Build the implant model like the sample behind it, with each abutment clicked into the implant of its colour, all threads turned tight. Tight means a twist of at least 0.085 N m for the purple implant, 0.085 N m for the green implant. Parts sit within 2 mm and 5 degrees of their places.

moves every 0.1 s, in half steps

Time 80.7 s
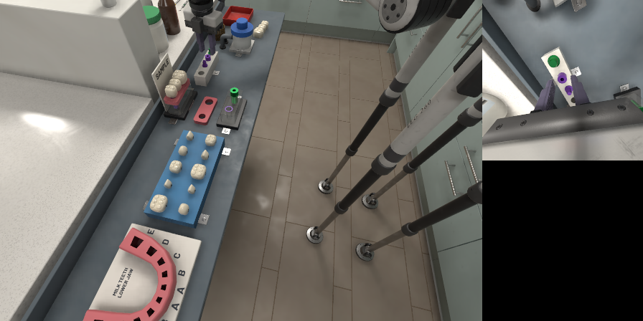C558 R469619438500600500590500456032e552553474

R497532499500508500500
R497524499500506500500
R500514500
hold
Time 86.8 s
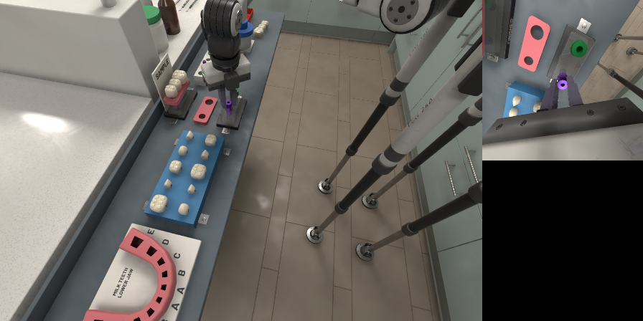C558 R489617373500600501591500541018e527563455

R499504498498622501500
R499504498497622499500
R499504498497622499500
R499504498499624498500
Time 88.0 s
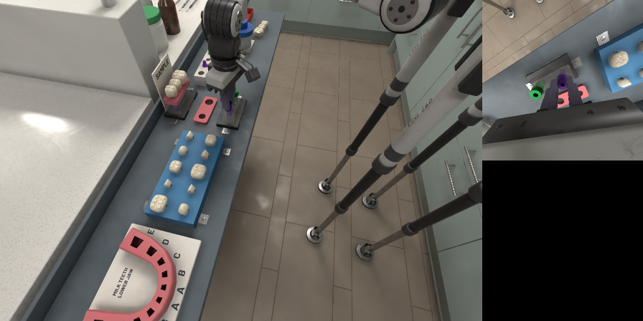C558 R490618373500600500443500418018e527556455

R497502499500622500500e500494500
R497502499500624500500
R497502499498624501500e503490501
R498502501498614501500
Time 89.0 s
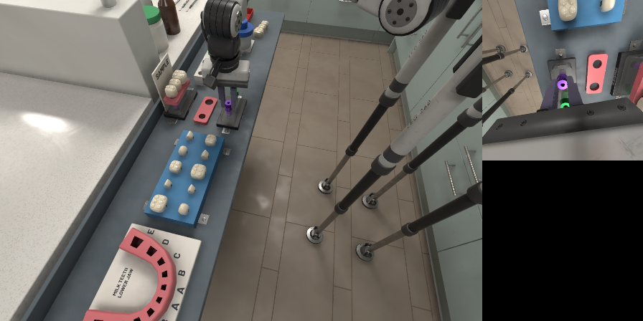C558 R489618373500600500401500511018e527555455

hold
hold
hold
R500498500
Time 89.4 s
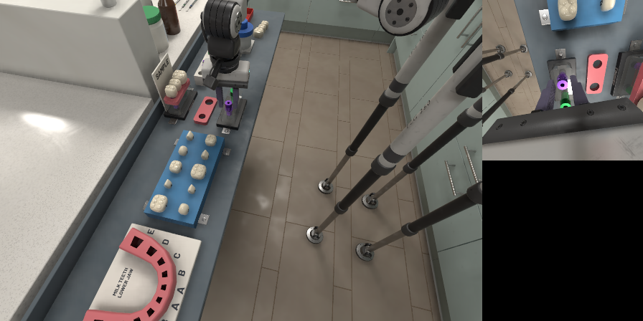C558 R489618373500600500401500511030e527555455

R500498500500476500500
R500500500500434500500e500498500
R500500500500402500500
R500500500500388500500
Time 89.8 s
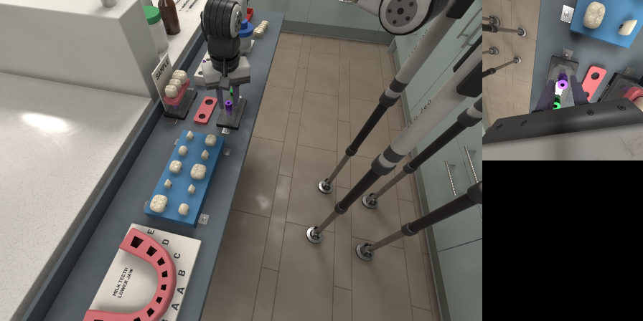C558 R489618373500600500403500474030e527555455

R500500500500386500500e500504500
R498500501500386500500
R500500500501386502500
R500500500500386500500e500502500
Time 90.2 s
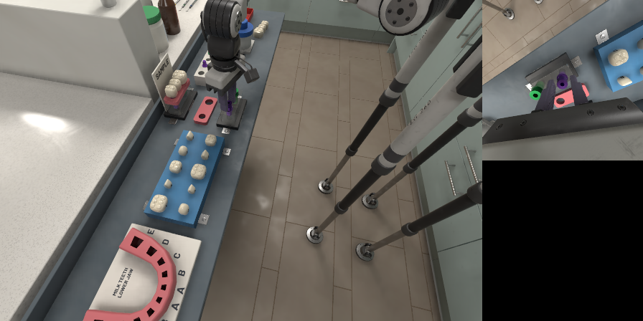C558 R489618373500600500449500414030e527556455

R500500500500386500500
R500500500500386500500
R500500500500386500500e500502500
R500500500500386500500
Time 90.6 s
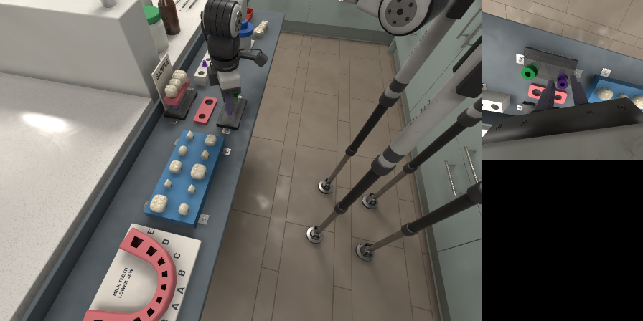C558 R489618373500600500534500406030e527557455

R500500500500386500500e501498502
R500500500501386502500
R500500500501386502500
R500500500500386500500e500502500
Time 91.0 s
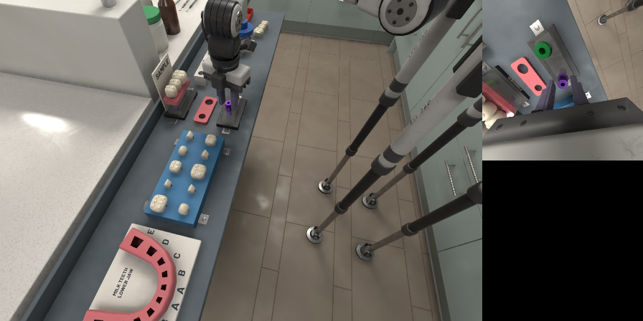C558 R489618373500600500591500458030e527558455

R500500500500386500500
R500500500500386500500e500498500
R500500500500386500500
R500500500501386502500
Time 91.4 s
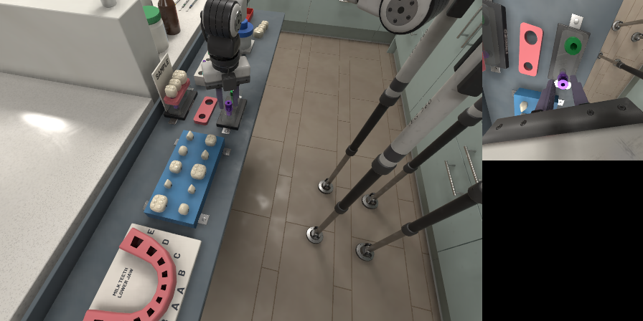C558 R489618373500600500594500534030e527558455

R500500500501386502500e499502498
R500500500501386502500
R500500500500386500500e498498496
R500500500500386500500
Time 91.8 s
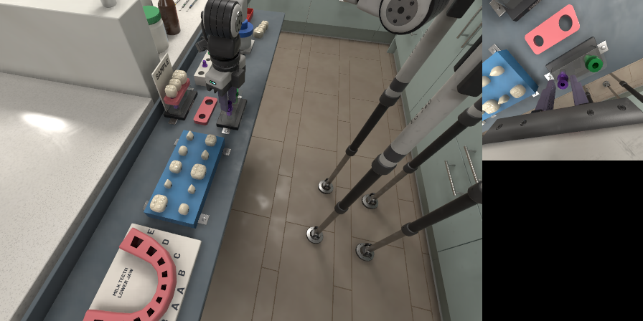C558 R489618373500600500542500591030e527559455

R500500500500386500500e499500498
R500500500501386502500
R500500500500386500500
R500500500500386500500
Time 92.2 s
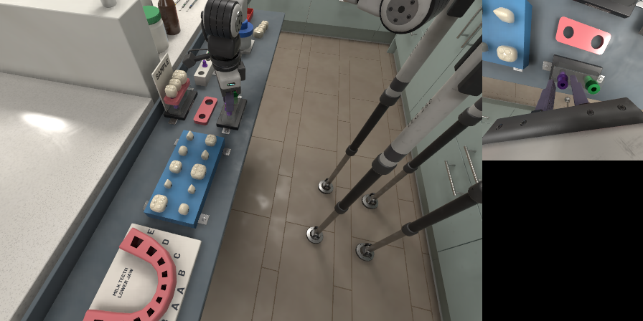C558 R489618373500600500476500597030e527559455

R500500500500386500500
R500500500501386502500
R500500500500408500500
R500500500500450500500
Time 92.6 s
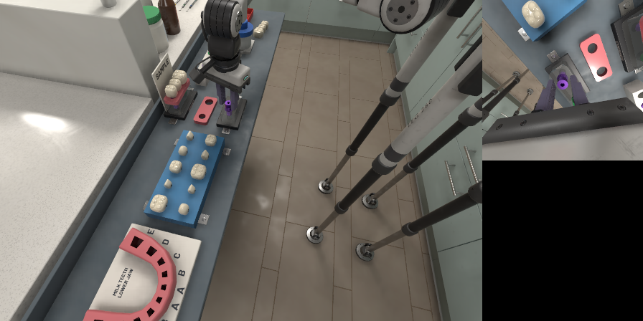C558 R489618373500600500414500551030e527561455

hold
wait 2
R500500500500500500483
hold
hold
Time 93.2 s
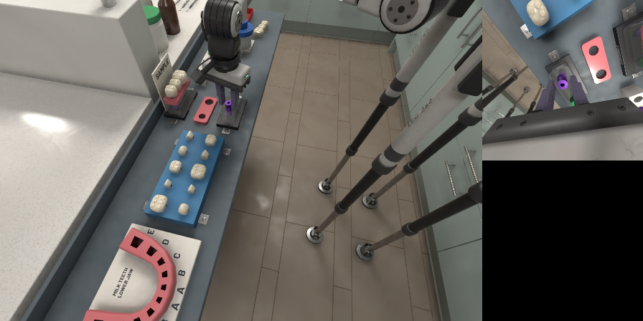C558 R489618373500600500413500549029e527562455

hold
hold
hold
R500500500500524500500
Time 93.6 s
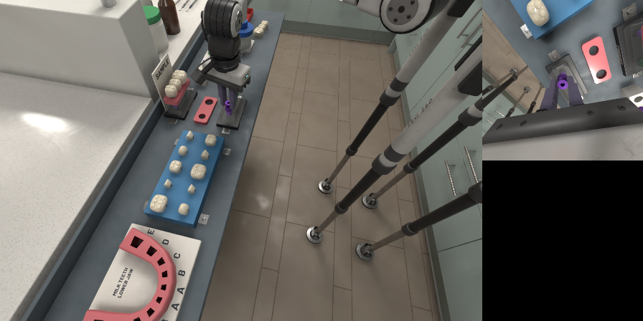C558 R489618373500600500413500550019e527562455

R500500500500566500500
R500500500500600500490
R500500500500612500500
R500500500500614500500
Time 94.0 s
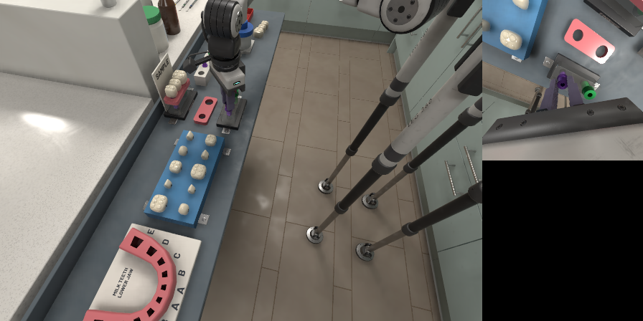C558 R489618373500600500462500593019e527563455

R500500500499616498500
R500500500499616498500
R499500498500616500500
R499500498500614500500
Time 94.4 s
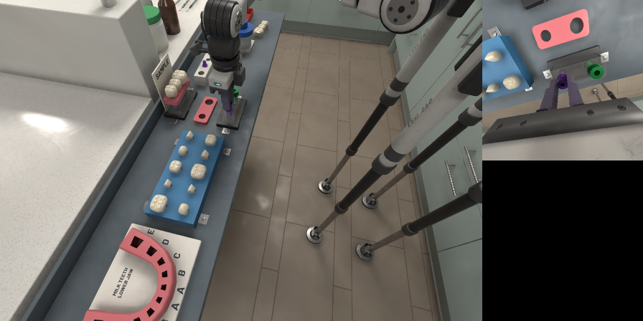C558 R489618373500600501540499592019e527566455

R499500498498614501500
R499500498498614501500
R499500498498616501500
R499500498498616501500
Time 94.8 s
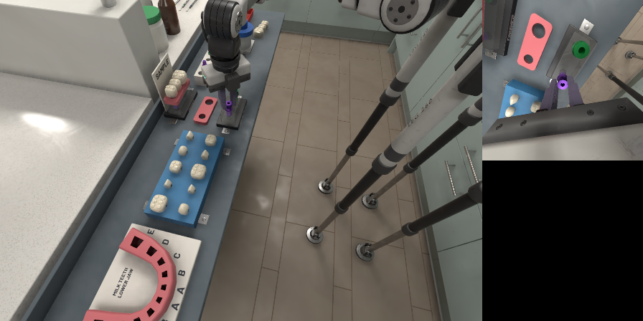C558 R490618373500600501593500537019e527569455

R499500498498616501500
R499500498498614501500
R499500498498614501500
R499500498498614501500
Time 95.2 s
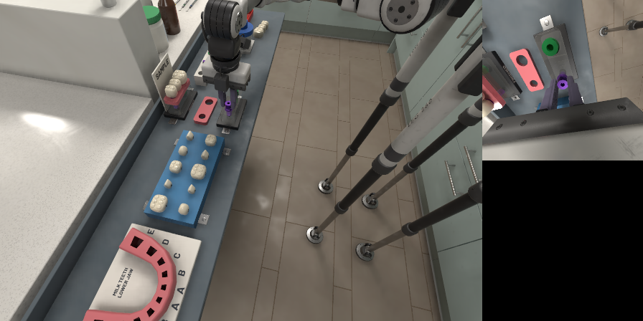C558 R490618373500600501592500460019e527572454

R499500498498616501500e499402510
R499500498498616501500e498372508
R499500498500618500500
R497500499500616500500e499478498
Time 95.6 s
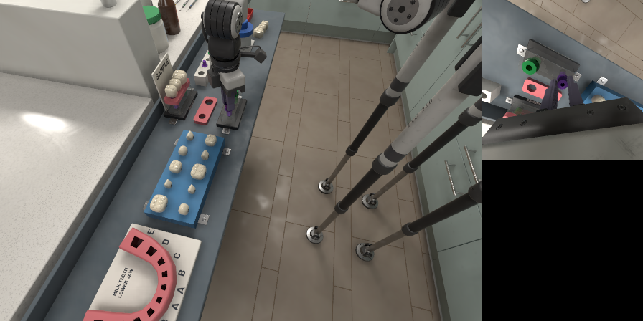C558 R490618373500600501536500407019e527558455

R499500498498614501500
R499500498498614501500e503492501
R499500498498616501500
R497500499498616501500
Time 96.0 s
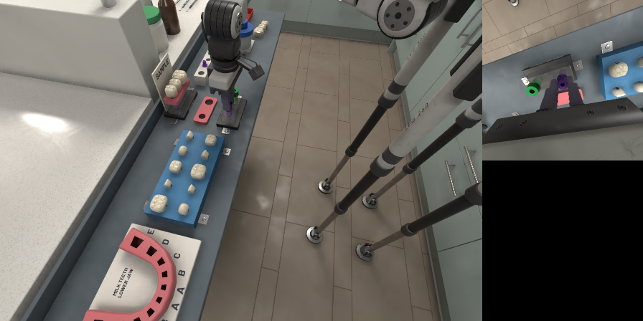C558 R490618373500600500468500405019e527557455

R499500498498616501500e498496501
R499500498498592501500
R499500498498548501500
hold
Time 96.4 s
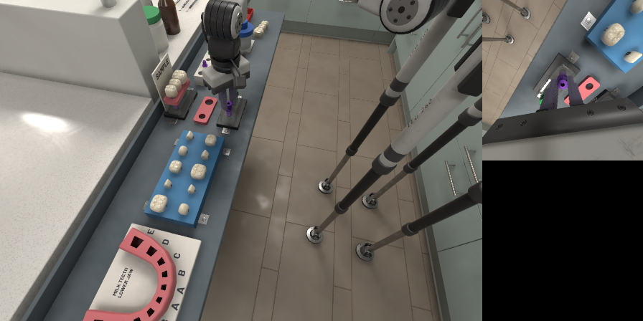C558 R490619373500600500420500440019e527556455

R499500498500502500500
hold
hold
R499500498498498501511
hold
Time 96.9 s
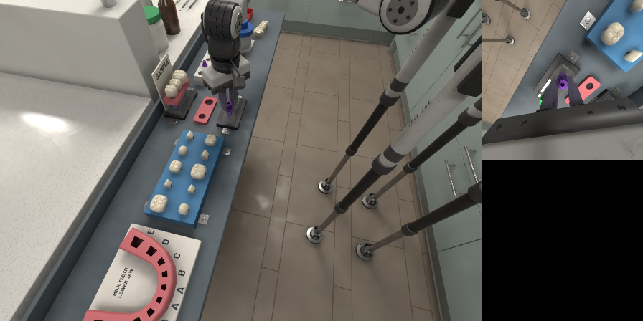C558 R490619373500600501419501441019e527556455

hold
hold
hold
hold
hold
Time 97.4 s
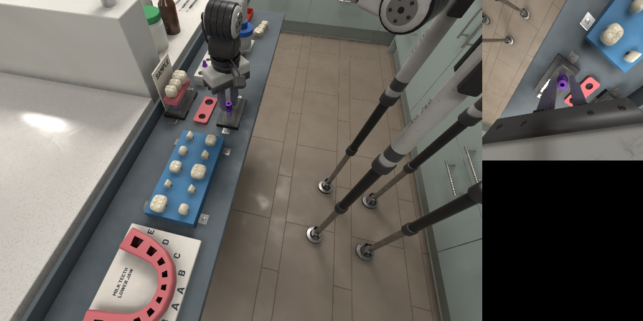C558 R489618373500600500419500441026e527556455

hold
R498500501500492500500
R498500501500456500500
R500500500500416500500e499500498
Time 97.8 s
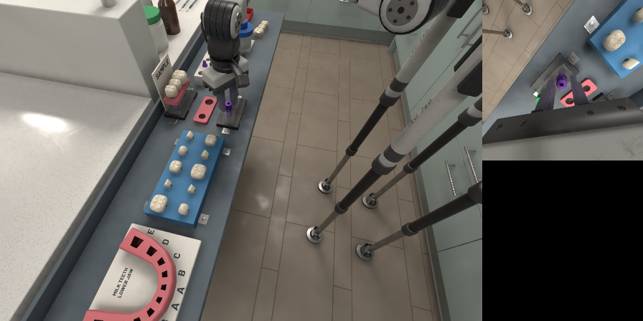C558 R489618373500600500432500427030e527557455

R502500499500392500500
R501500502500388500500e502498499
R500500500500386500500
R500500500501386502500e499500498
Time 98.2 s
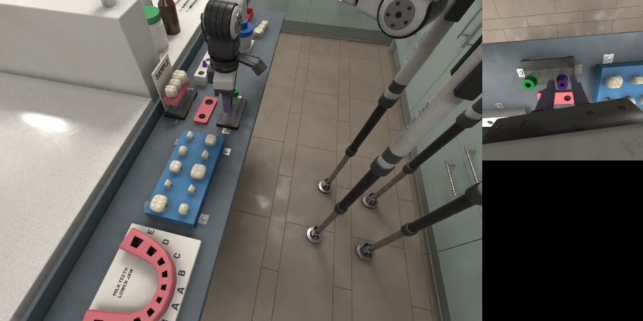C558 R489619373500600500502500400030e527557455

R500498500501386502500
R500500500501386502500
R500502500502386499500e500502500
R498500501500386500500
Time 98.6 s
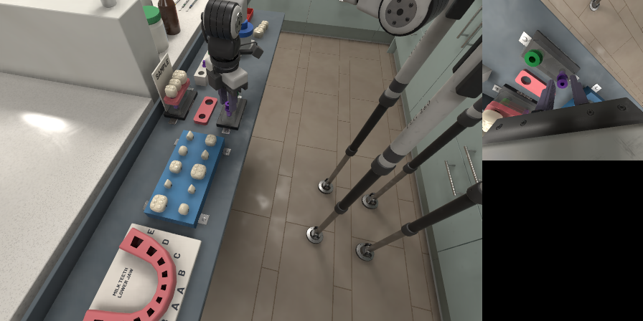C558 R489619373500600500572500431030e527558455

R500500500500386500500e500498500
R500498500500386500500
R500500500501386502500
R502504499501386502500e500504500
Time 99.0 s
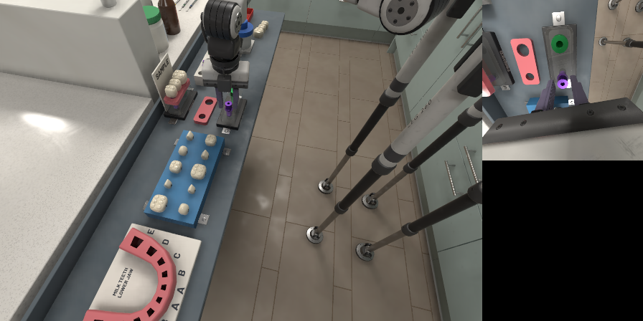C558 R489619373500600500600500502030e527559455

R500500500501386502500
R500498500500386500500e499496498
R500500500500386500500
R498500501501386502500
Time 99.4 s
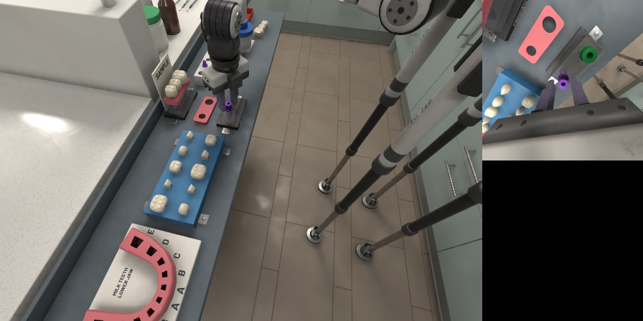C558 R489619373500600500569500572030e527558455

R500500500501386502500e499502498
R500500500500386500500
R500500500500386500500e500498500
R500500500500386500500
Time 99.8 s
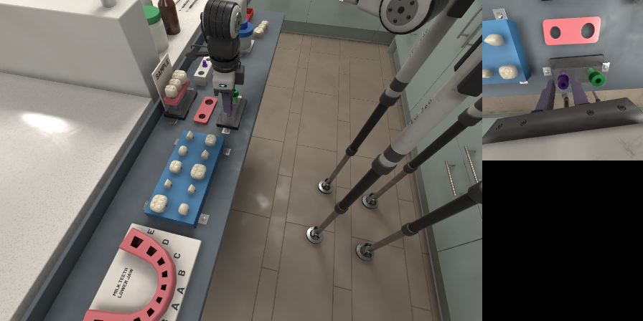C558 R489618373500600500498500600030e527559455

R500500500501384502500e499496498
R502500499501392502500
R500500500500430500500
R500500500500470500500
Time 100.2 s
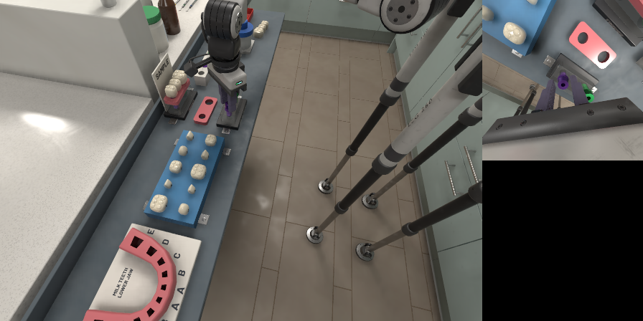C558 R489618373500600500443500582030e527559455

hold
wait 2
R500500500500500500482
hold
hold
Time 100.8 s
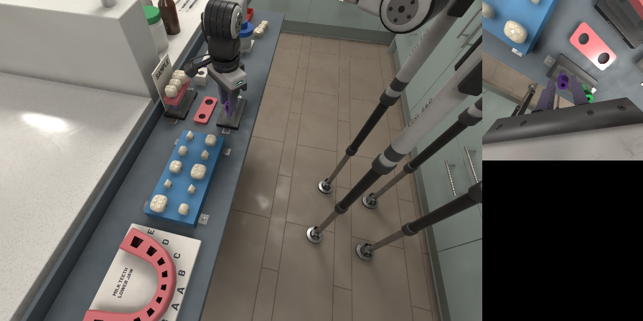C558 R489618373500600500441500581027e527559455

hold
hold
hold
R500500500500524500500
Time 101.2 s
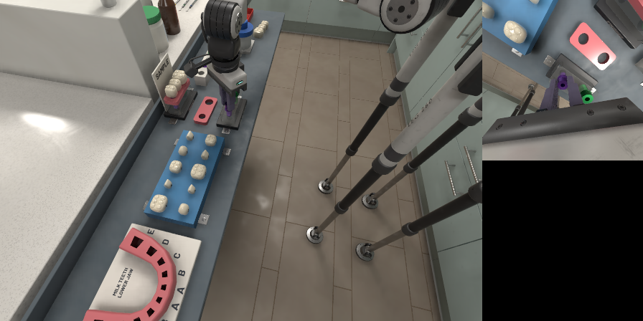C558 R489618373500600500441500581019e527559455

R500500500499566498490
R500500500499600498500
R502500499500614500500
R502500499500614500500
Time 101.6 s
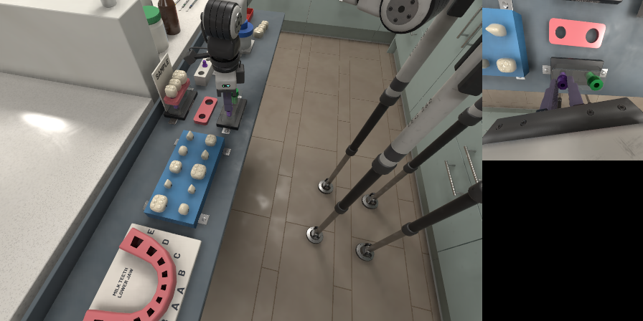C558 R489619373500600500494500600019e527561455

R502500499500614500500
R502500499499614498500
R501500497497616499500
R501500497497616499500
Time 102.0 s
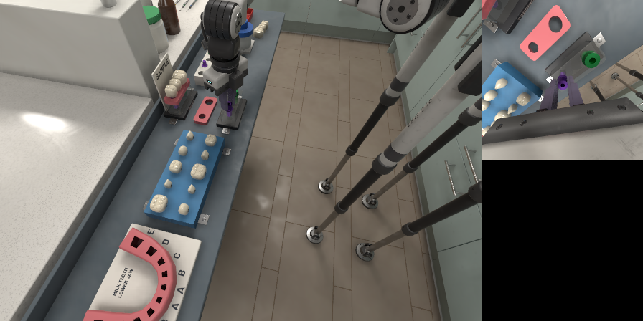C558 R489619373500600500574500567019e527563455

R501500497500616500500
R501500497500614500500
R501500497498614501500
R500500496498614501500
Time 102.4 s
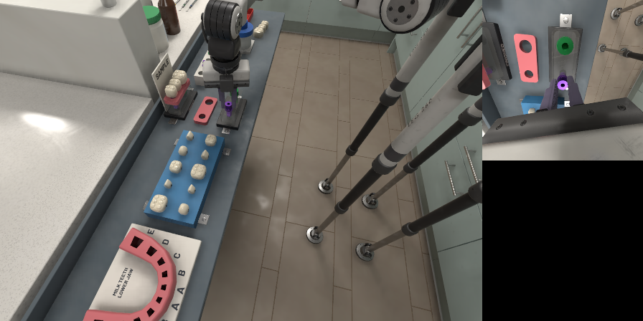C558 R490619373500600501600500495019e527566455

R498500496498616501500
R498500496498616501500
R498500496498616501500
R498500496498614501500
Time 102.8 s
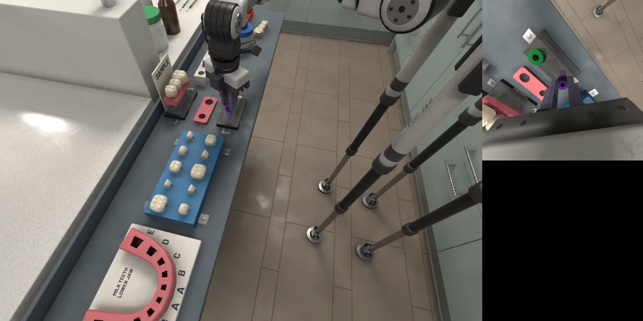C558 R490619373501600501574500432019e527569454

R496500497498614501500
R496500497498616501500
R496500497498616501500
R496500497498616501500e499404510
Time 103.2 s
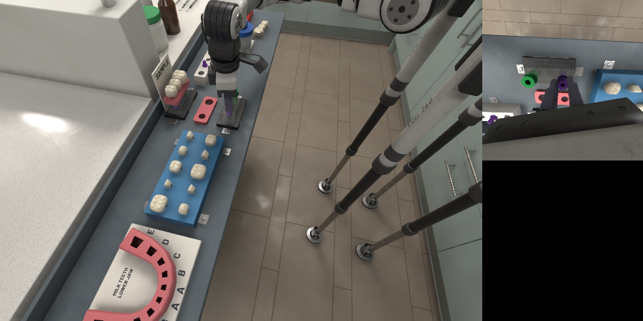C558 R490619373501600500494501400019e527573454

R496500500499614503500e499372510
R496500500499616503500
R496500500500618500500e500480500
R496500502500616500500
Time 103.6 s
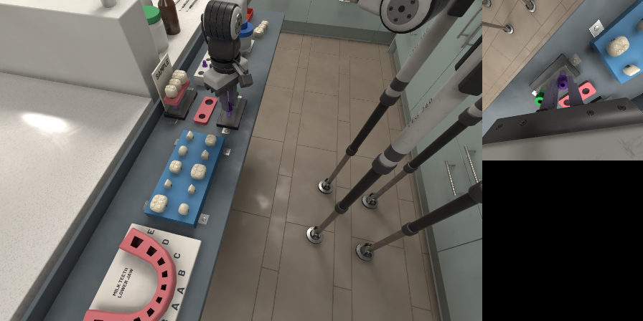C558 R490619373501600500432500427019e527558455

R496500502501616502500e502492499
R496500502501592502500
R498500501500550500500
hold
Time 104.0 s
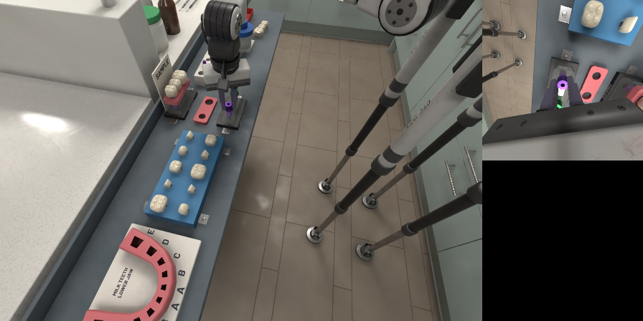C558 R490619373501600500402500479019e527557455

hold
hold
R499500503501500502511
hold
hold
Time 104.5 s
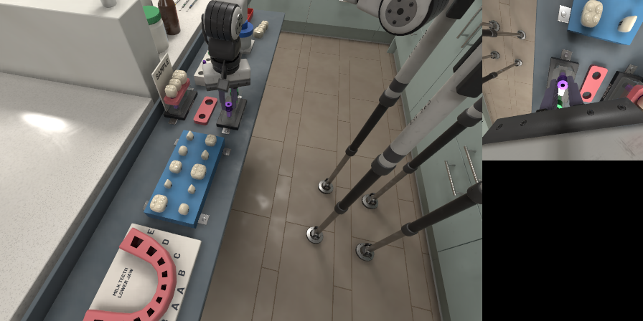C558 R490619373500600500402500480019e527557455

hold
hold
hold
R500500500500492500500
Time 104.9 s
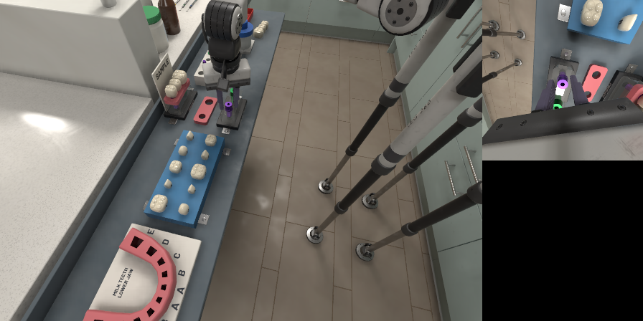C558 R489619373500600500402500480030e527557455

R500500500500454500500e499498498
R500500500500414500500
R500500500500388500500e499500498
R500500500500384500500
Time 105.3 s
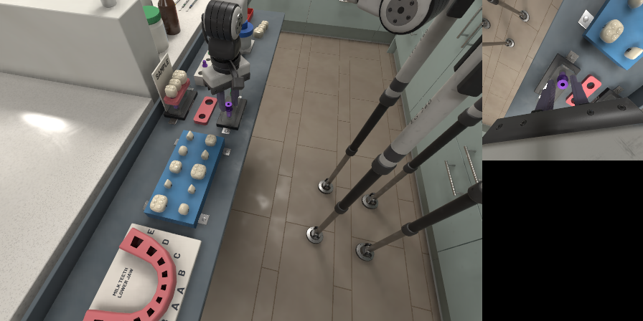C558 R490619373500600500417500444030e527557455

R498500501500382500500e498500496
R500500500500382500500
R500500500501382502500e498500496
R500500500501384502500
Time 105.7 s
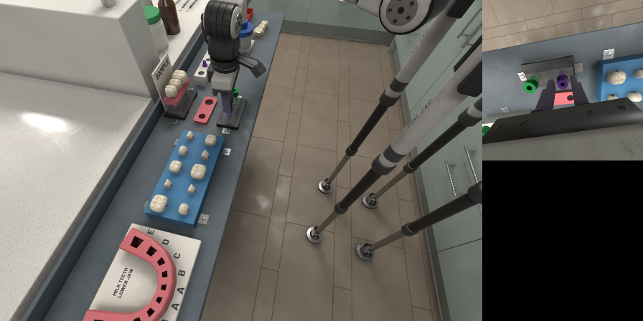C558 R489619373500600500493500400030e527558455

R500500500500384500500e498498496
R500500500500382500500
R500500500500382500500e498500496
R500500500501382502500
